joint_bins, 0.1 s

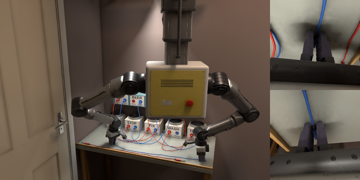R joints 41 45 -116 126 -155 79 25, 159 -205 15, -3 -12 -99, 97 -23 0, 11. L joints 26 63 -70 104 38 -62 103, 363 403 16, 13 16 -98, -77 64 0, 10. Torso joints 537. Base. Camera -1231 137 838, 96 6 -26, 6 -100 -1

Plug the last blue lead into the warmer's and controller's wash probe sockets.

129 129 128 131 129 130 128 0 128 129 129 131 129 126 129 0 128 128 128 128
